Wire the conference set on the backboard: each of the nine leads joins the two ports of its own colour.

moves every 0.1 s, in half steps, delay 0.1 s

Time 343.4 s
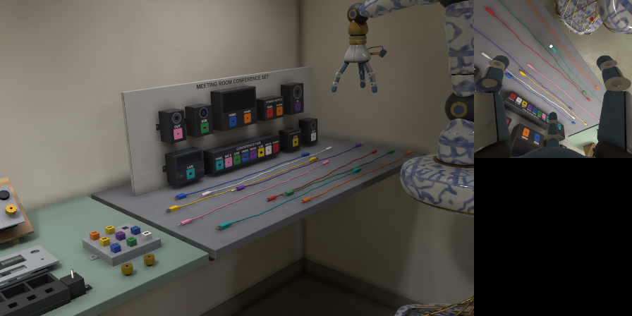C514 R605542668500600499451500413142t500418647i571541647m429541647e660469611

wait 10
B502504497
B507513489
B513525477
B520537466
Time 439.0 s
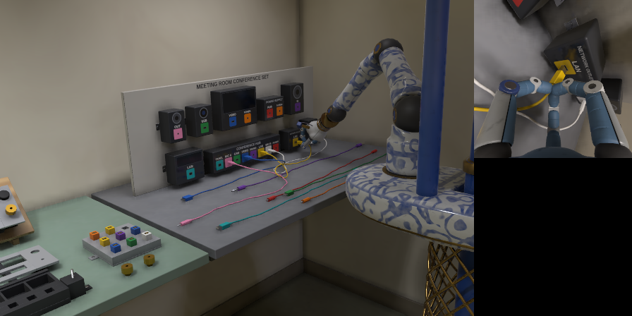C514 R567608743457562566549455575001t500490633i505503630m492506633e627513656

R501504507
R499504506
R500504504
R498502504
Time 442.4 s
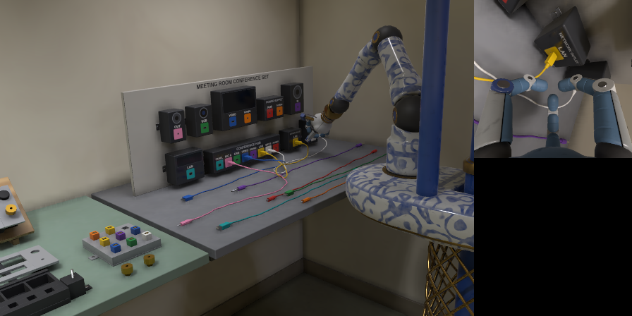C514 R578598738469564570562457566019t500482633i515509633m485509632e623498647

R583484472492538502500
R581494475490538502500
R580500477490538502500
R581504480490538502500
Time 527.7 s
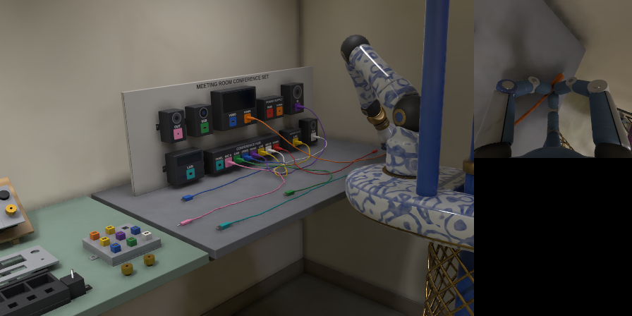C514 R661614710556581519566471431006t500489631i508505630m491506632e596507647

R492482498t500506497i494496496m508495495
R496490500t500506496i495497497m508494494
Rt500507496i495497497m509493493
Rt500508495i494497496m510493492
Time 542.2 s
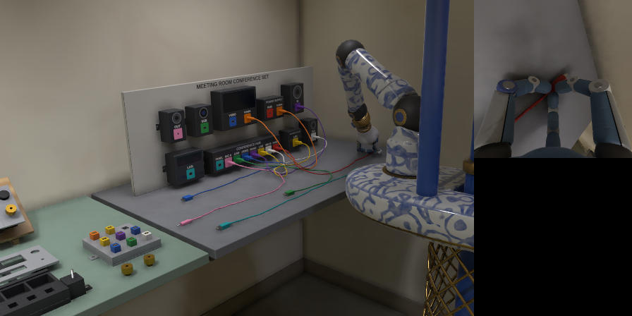C514 R640619730541581543591470470007t500488632i510506631m490506632e594512650

Ri498499500
R500498500
R498492499
R496484495
R493476492t500503497m504496496
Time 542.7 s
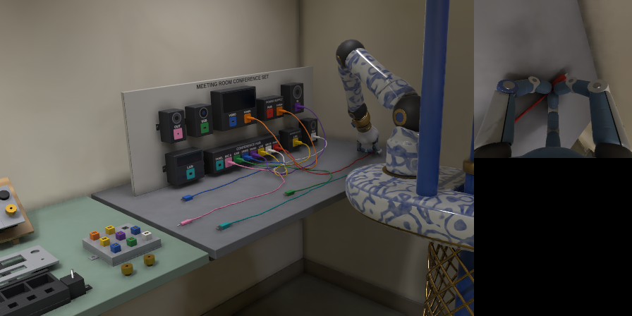C514 R640618730541581543591470470006t500489632i509505631m490506632e593510649

R493472492t500505497i497498499m506496496
R493472492i496498499m506495496
R492478494t500506497i496497498m507495495
R492482494i494496496m508495495
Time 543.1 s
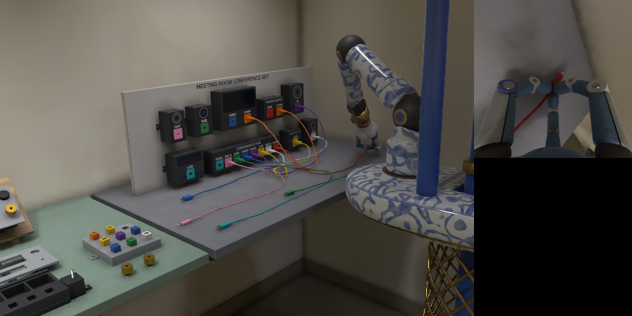C514 R638613728540581543591470470004t500490632i507504630m491506632e593506646

Rt500506496i494496496m509494494
Rt500507496i494496496m509493493
Rt500508495i493496496m510493492
Rt500509494i493496495m511492491
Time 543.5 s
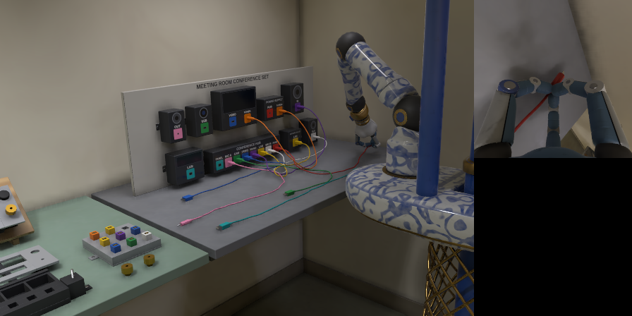C514 R638611728541581543591470470002t500490632i505503629m491506633e593505645

R500498500
R500494500t500510494i492495494m512492490
R496478495500496500500
R486456488500492500500
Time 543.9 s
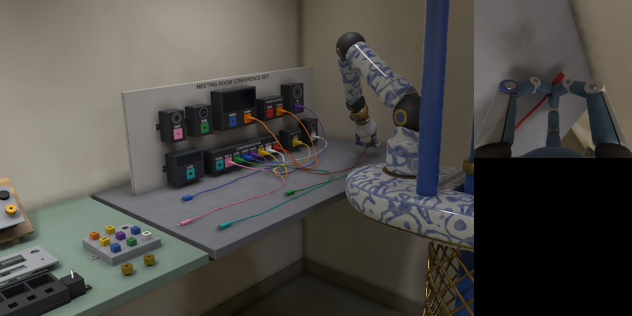C514 R638610728540581543591470471002t500490633i505503629m491506633e593504644

R465434481501482498500
R442426476503472499500t500510493i491495494m513491489
R423438475503464499500t500511492i490494492m514490488
R413452476503462499500t500512491i489493491m515489486
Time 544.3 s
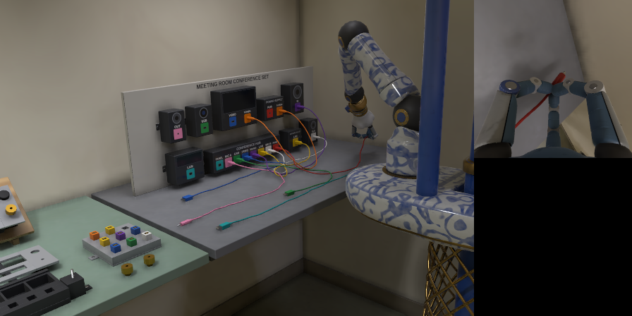C514 R629597724534580550594470485002t500491633i505503630m492507633e593492632

R407464478503460499500t500513490i487492489m517488484
R406466477503460499500t500514489m518488483
R407468478503460499500
R407468478503460499500
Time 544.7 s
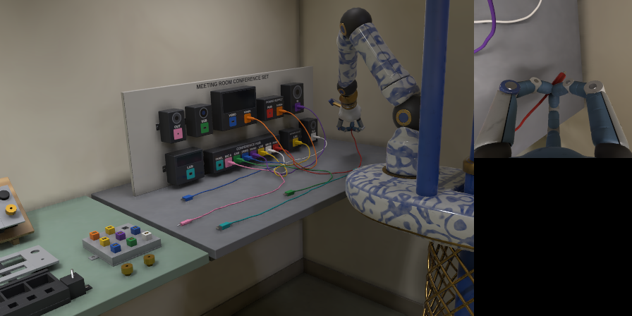C514 R609589719519578559594469511001t500491633i505503630m492507633e592485622

R407468478502460501500
R407468478502462501500
R408468481504462502500
R407468480504460502500t500513491i488493491m516489486
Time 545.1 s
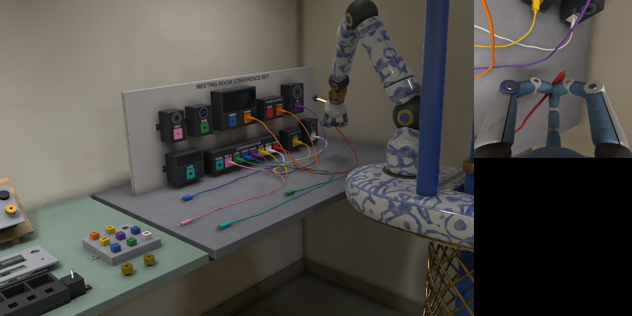C514 R589583715501577564588468536001t500491633i505503630m492507633e595480615

R407466478502460501500t500511492i490494493m514490488
R410466477502460501500t500512491i488493491m516489486
R409466479503460504500t500514490i487492489m518488484
R408466481503460504500t500514489i486491488m518488483
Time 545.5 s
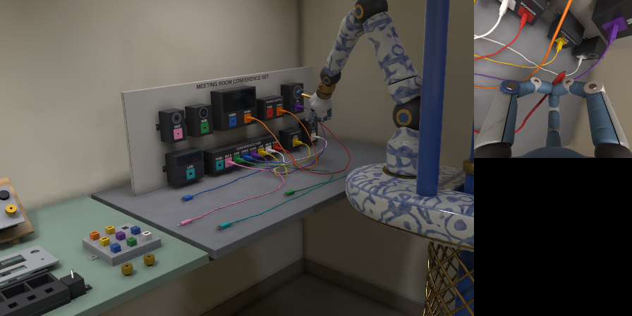C514 R570576711483576563574467559001t500491633i505503630m492507634e603477613

R408468485503460504500
R411472493503460504500t500515488
R420484514502466505500
R432498534500472504500e531534573
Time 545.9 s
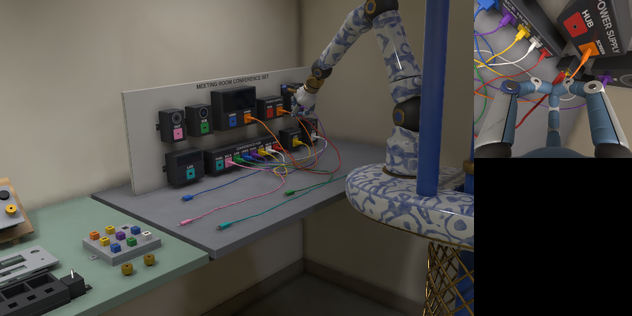C514 R550569708465574557555466577001t500491634i505503630m492507634e611478620

R450508539501480503500e522536569
R467508532501488503500
R485504519
Rt500511491i490494492m514490487
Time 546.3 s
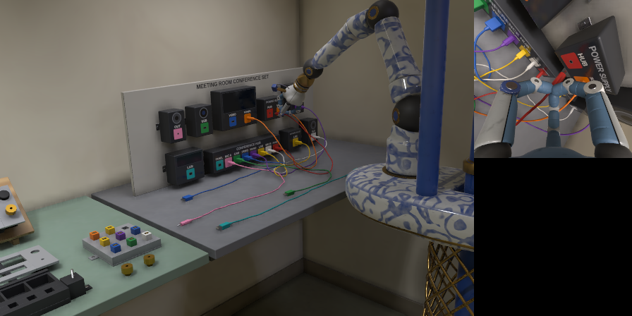C514 R540570715457573553545467583001t500491634i505503630m492507634e613484630

Rt500511492m514490488
hold
hold
hold
hold
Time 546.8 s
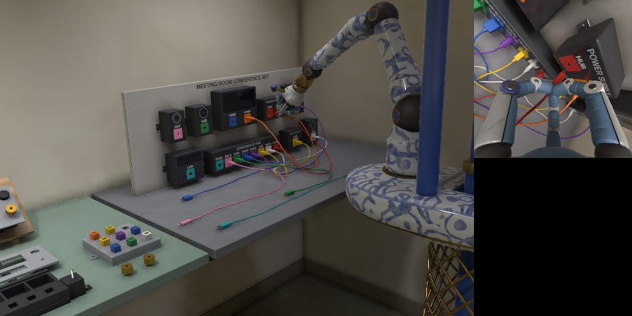C514 R540570715457573553545467583001t500491634i505503630m492507634e614484630

R498500499
R495500502502498501500
R492498502
R491498504502498501500
R491496504504500502500
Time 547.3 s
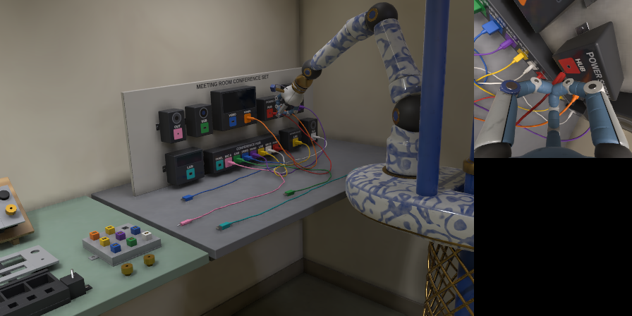C514 R539570716456572553545466583001t500491634i505503630m492507634e613484631

R491496504503500504500
R492498502
R495502504
R497504505
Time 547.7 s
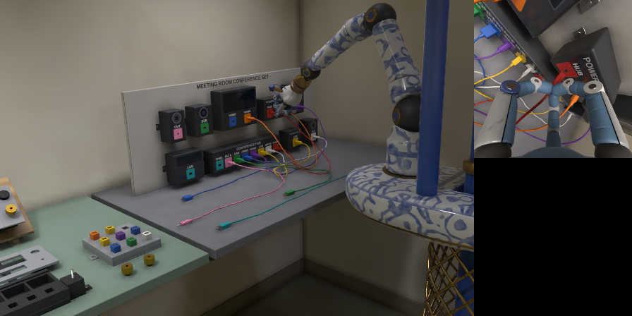C514 R537570717455571554545466583001t500491634i505503630m492507634e612485631

R500504504
R500504504
R500504504
R499504506
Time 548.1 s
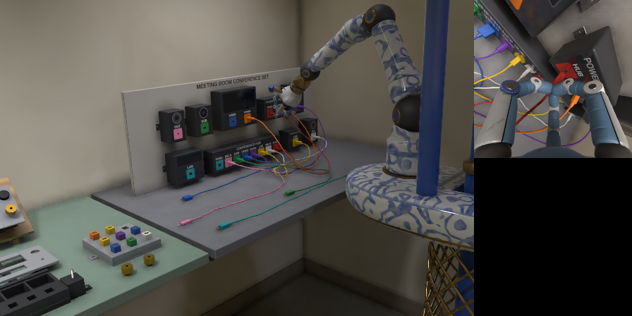C514 R537571718455571554545466583001t500491634i505503630m492507634e612486632

R497500505
R494498506t500512491m515490487
R493498505t500513490i488493490m516489485
R493498505t500514489i487492489m518488483
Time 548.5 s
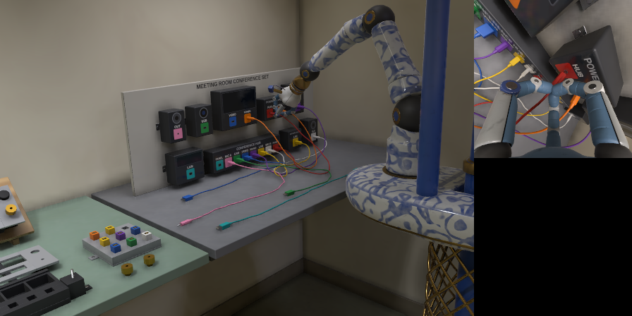C514 R537571718455571554545466583001t500491634i505503630m492507634e611486633

Rt500515488i486491488m519487482
hold
hold
R494498506
R491498509
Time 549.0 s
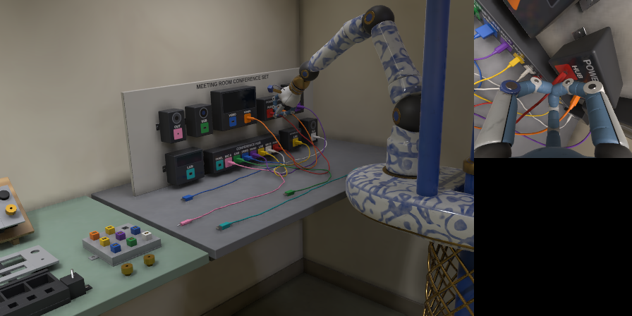C514 R536571719455571554545466583001t500491634i504503630m492506634e611486633

R489498512
R485500515
R485500515
R489500512
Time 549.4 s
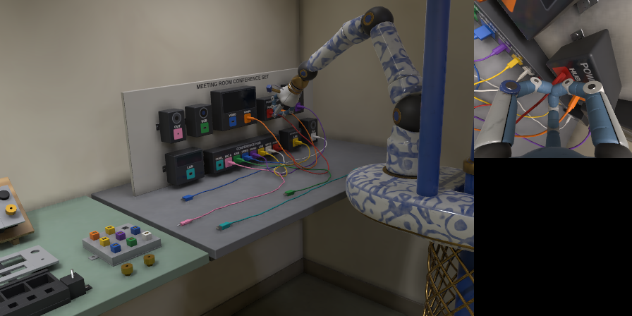C514 R535571720455572553545466583000t500491634i504503630m491506634e611487634

hold
hold
hold
R496500503t500513489i489493490m517489484
R502498496t500505494i497498496m509494491
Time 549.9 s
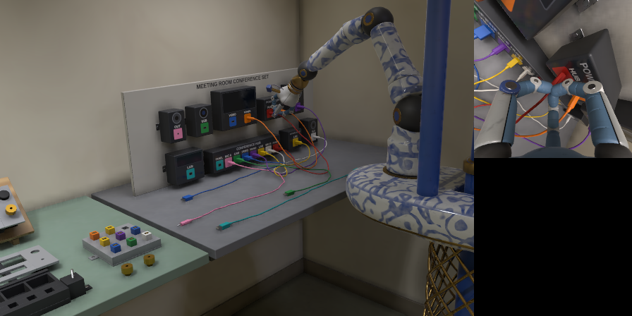C514 R535571720455572553545466583000t500491634i504503630m491506634e611487634

R503500495t500496498i507504502m498501497
Rt500492499i511506503m494503499
Rt500491500i511506503m492503499
R502498496t500494501i507504502m493503501
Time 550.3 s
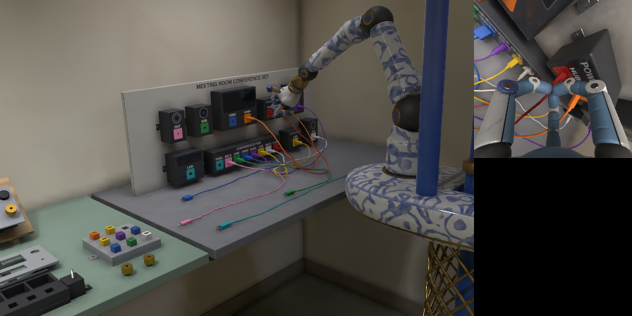C514 R536571719455571554545466583011t500486632i511506631m489507632e611486633

R508492493500504500500m497501501
R516488483501512498500t500501500m499500500
R523482469499520497500t500501500
R531482460496526498500m501500500
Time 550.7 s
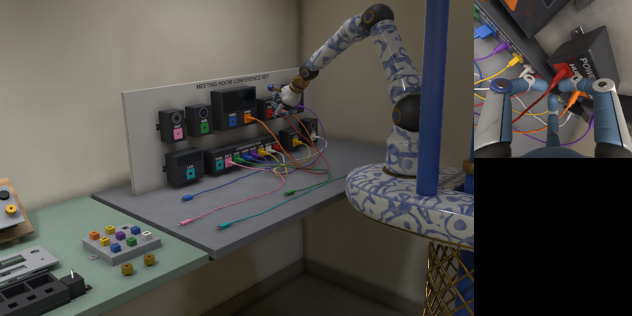C514 R538569717458571556549466580020t500482632i515509632m484509633e608482626

R544484451495532497500
R552488444495538497500
R555492439496540495500e474472413
R555496439496540495500e485478426
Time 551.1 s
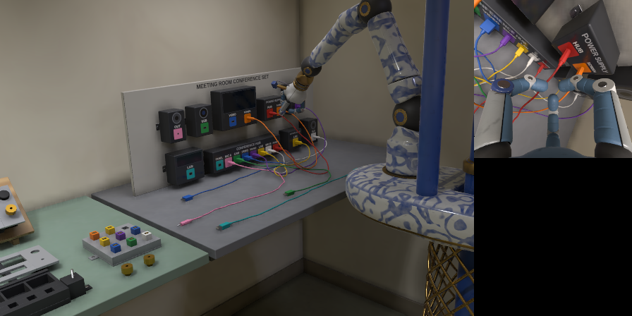C514 R548566706472573562567468567019t500483632i515509632m485509633e601475609

R557502440495542497500e494482438
R557506440496542498500e504486450
R557510440496542498500
R556514441495542497500
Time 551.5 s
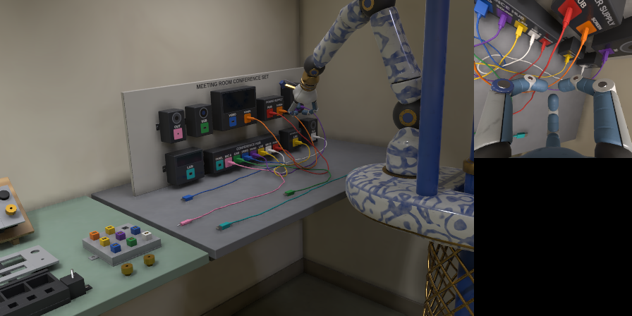C514 R560567694491575565583469547019t500483632i515509632m485509633e602472598

R555518443495542497500
R553524447495542497500
R547538455495540497500
R539554464495540497500
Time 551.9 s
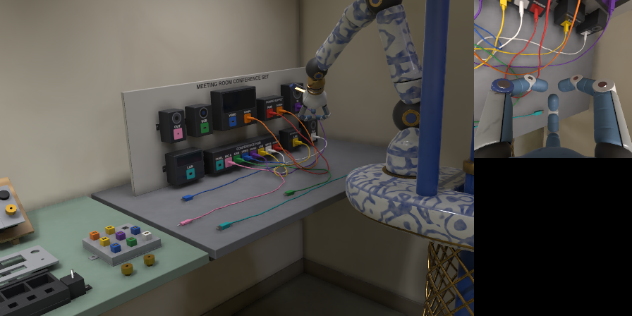C514 R572571682510577562593470522019t500483632i515509632m485509633e603471595

R537568470494536499500e443518506
R536574471494532499500e417526485
R541572465496530500500e401534465
R552566453497530501500e407538453
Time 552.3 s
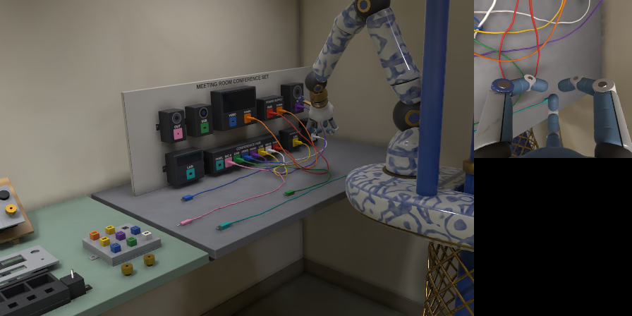C514 R580585676526580555595470499019t500483632i515509632m485509633e588477592

R564562443497530501500e422536454
R571558438497530501500e436536464
R567560447497528501500e440540482
R554566467497524501500e436550505
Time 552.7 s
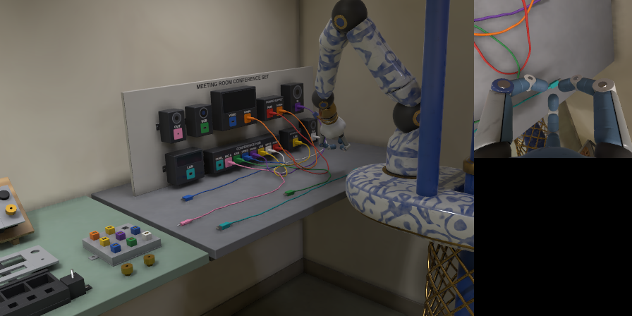C514 R593598664536581547593471479019t500483632i515509632m485509633e573485585

R537564490497518501500e439554524
R521552502497512501500e454546532
R511534506e471530525
R504516505499502502500e488514514
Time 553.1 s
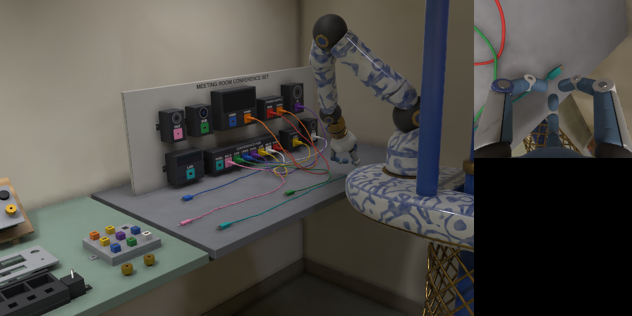C514 R600610661541581541590471469019t500483632i515509632m485509633e562494589

hold
R500500500
hold
R502500501
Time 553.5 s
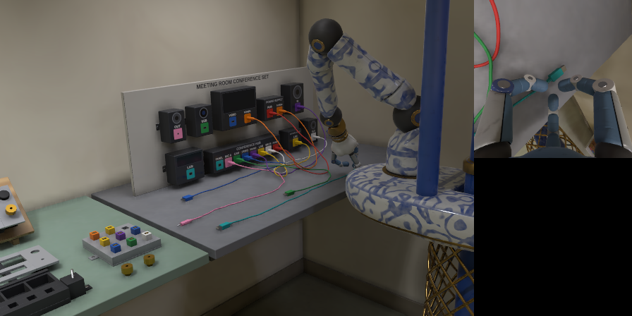C514 R601612662540582541590471468019t500483632i515509632m485509633e562495590

R504502505500502500500
R506506506
R506508506500502500500
R506508506500504500500
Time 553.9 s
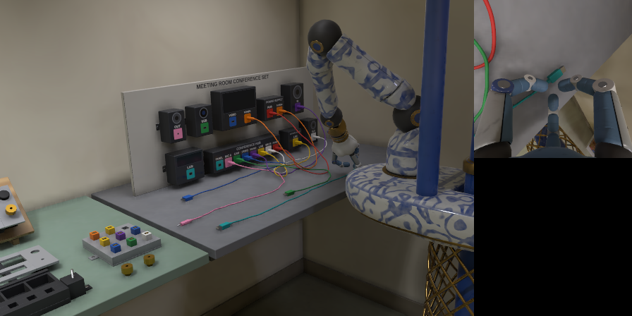C514 R602613663541582541590471467019t500483632i515509632m485509633e561496592

R506506506e493510510
R505506507498502499500e492510507
R506508506498502499500
R506510506
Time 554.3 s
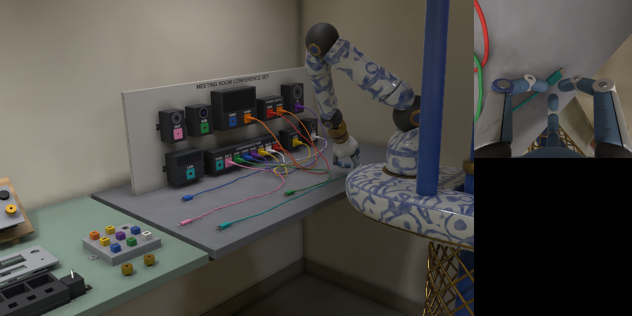C514 R603614664542582539589471466019t500483632i515509632m485509633e560498594

R506508506500502500500
R504508505
R504510502
R504510502
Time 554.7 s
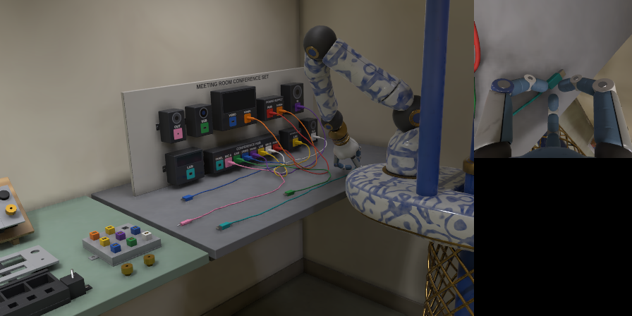C514 R604616665542582539589471465019t500483632i515509632m485509633e558500596

R504510502e491514504
R501512503e489514503
R500512500e491512504
R502512501e494510506
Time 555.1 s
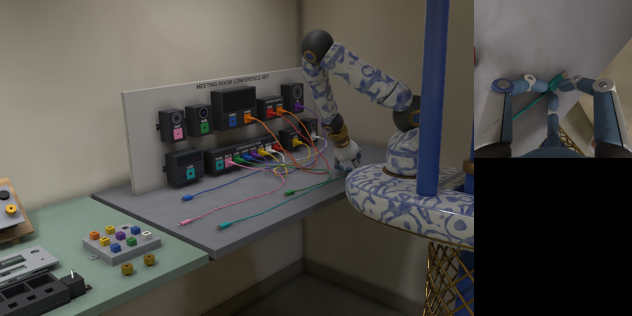C514 R604619665542582539589471465019t500483632i515509632m485509633e557502597

R502510501e494510506
R500498500
Rt500499501m499499500
R502500501
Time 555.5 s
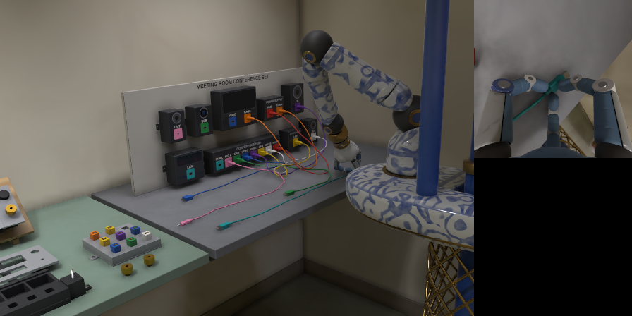C514 R604619665542582539589471465019t500483632i515509632m485509633e557502597

hold
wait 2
R502502501502502501500t500504500i497498500m504498500
R503504499t500505500i496498500
R503506499m504497500
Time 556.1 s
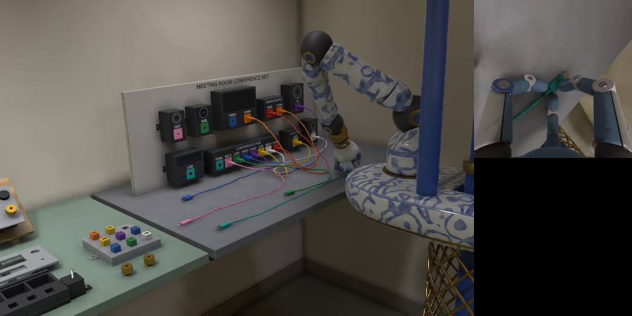C514 R604619665542582539589472464016t500484633i514508633m486508633e556503597

Rt500504500i496498500m504497500
Rt500501499i497498498m502497498
R501506503t500503497i495497496m504496496
hold
Rt500503498i496498498
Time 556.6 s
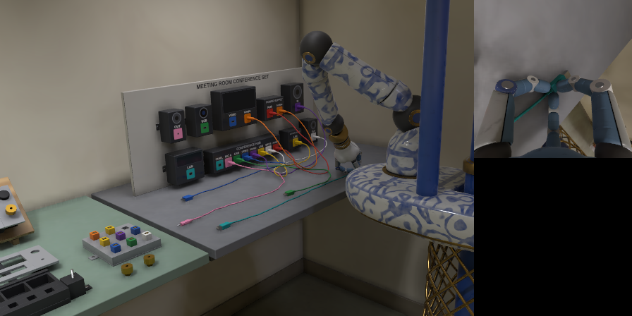C514 R604619665542582539589472464011t500487632i512507631m489508632e556503597

Rt500502499m503497498
R502502501
R500498500
R498490499i499499501
R496482498t500502499m503497499
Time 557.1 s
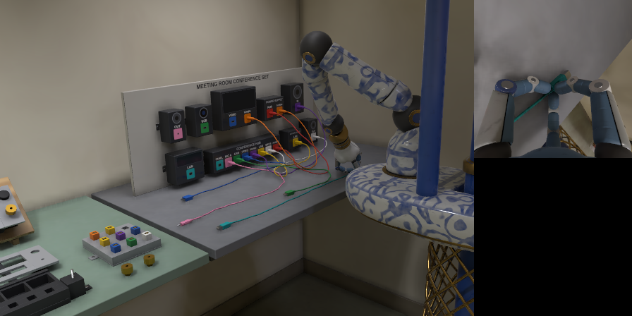C514 R604619665542582539589472464007t500488631i510505630m490506631e557502596

R494478494t500503499i497499499m503497499
R491474491t500504498i496498498m503497498
R490472490t500505498i495498497m504496497
R491476491i496498498m506496496
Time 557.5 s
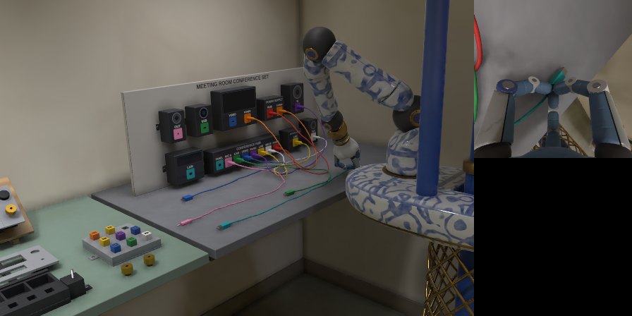C514 R603614663542582539589472464004t500489631i507504630m491506631e559498591

R494482494t500505497i496498498
Rt500506497i496497498m507495495
Ri495497497m508494494
Rt500507496i495497497m509494493
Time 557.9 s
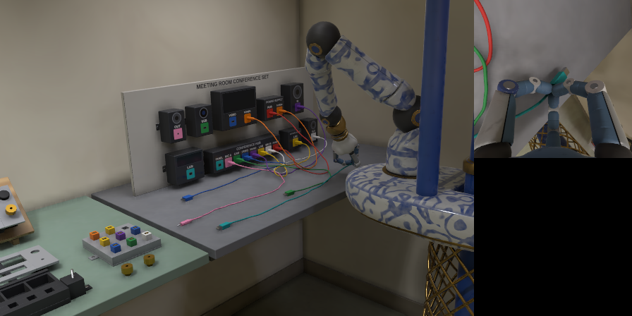C514 R602611662542582539589472464002t500490632i505503629m492506632e560497589

Rt500508495i494496496m510493492
R498496499i493496495m511492491
R493478496500496500500
R484456492501492498500t500509494i492495494m512492490
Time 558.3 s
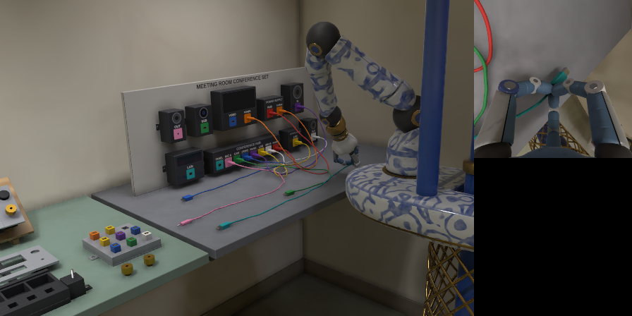C514 R602611662542582539589471464001t500490632i505503629m492506632e561495588

R463436485504484497500
R436428484504474497500t500510493i491495493m513491489
R414440486504466497500t500511492i490494492m514490487
R401462490505462496500t500512492i489494492m515490487
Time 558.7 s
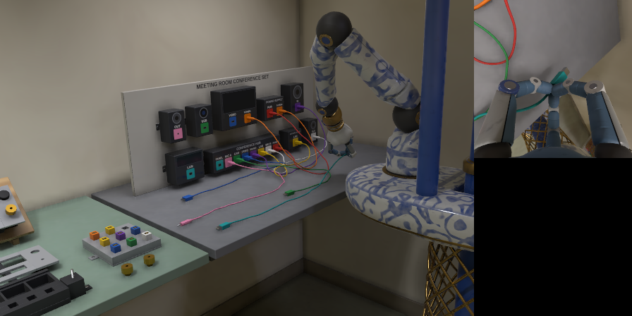C514 R592598660537581546593471477001t500490632i505503629m492506633e569489573

R393480493505460496500t500512491i489493491m516489486
R390490494505460498500i488493490
R393496493505460498500t500512491i489493491
R392500490505460498500t500513490i487492489m517488484
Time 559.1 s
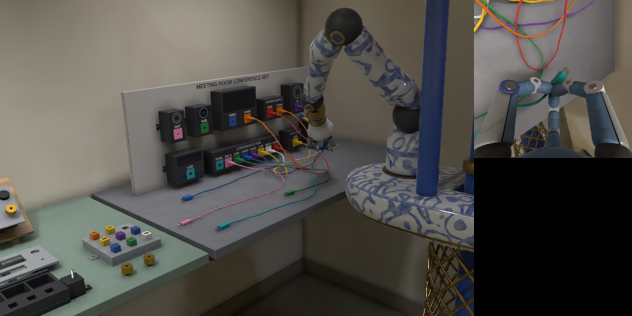C514 R570594659524579557595470502001t500491633i505503629m492506633e568491564

R392500486505460498500t500512491i489493491m516489486
R392500481504460500500t500513490i488493490m517489485
R397500472504460500500t500514490i487492489m517488484
R398502466504460500500
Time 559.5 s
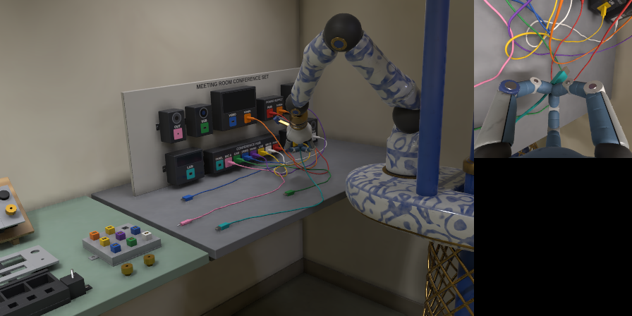C514 R547594656508576564591468527001t500491633i505503630m492506633e567494558

R402504464504460500500
R402504466504460502500t500513490i488493490m516489485
R403508478504460502500t500514489i486492488m518488483
R404514494505460503500
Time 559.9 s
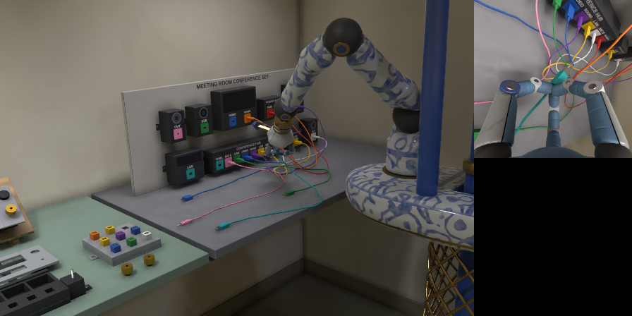C514 R526595649489574566579466551001t500491633i505503630m492507633e565497555

R404520515505460503500
R405524529504460502500
R409532543504462502500
R414538552503464504500
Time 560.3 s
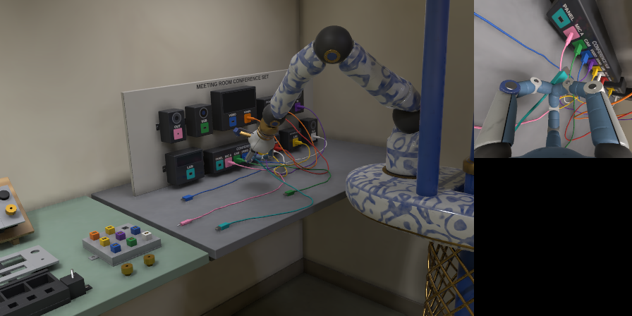C514 R505599653471572563563464569000t500491633i505503630m492507633e558502564

R427542552503470504500
R445540548501476503500e464540563
R464532538501484503500e473534547
R477526531501488503500
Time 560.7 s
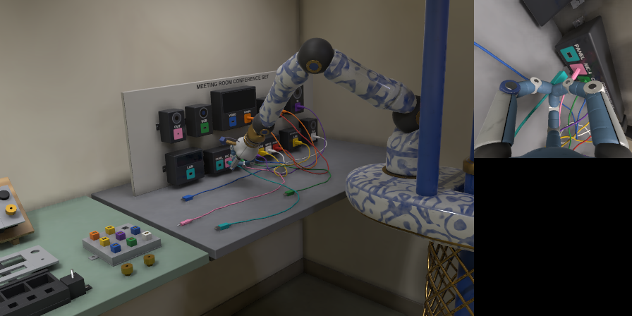C514 R491607662458570558549463579000t500491633i505503630m492507633e550510576

R488514518
Rt500513490i488493490m516489485
Rt500510492i491494493m513490488
hold
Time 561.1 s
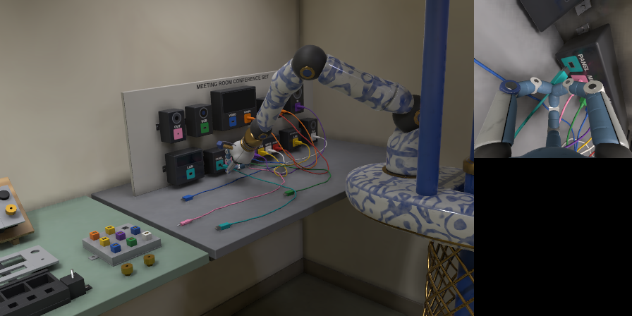C514 R488609665455569556546464581001t500491633i505503630m492507633e549512579

hold
hold
hold
R499500502498500499500
R497498505496500498500
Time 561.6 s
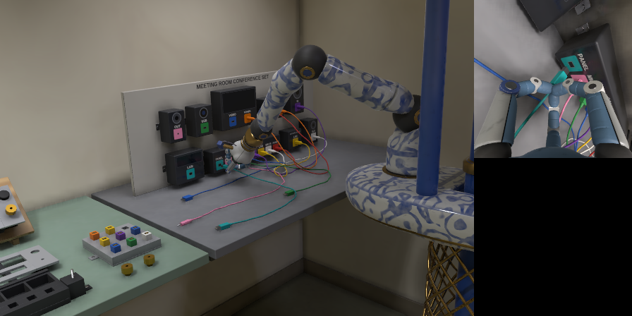C514 R488609665455569556546464581001t500491633i505503630m492506633e549511580

R495496509495500497500
R494494508495500497500
R494494508495500497500
R494494508495502497500
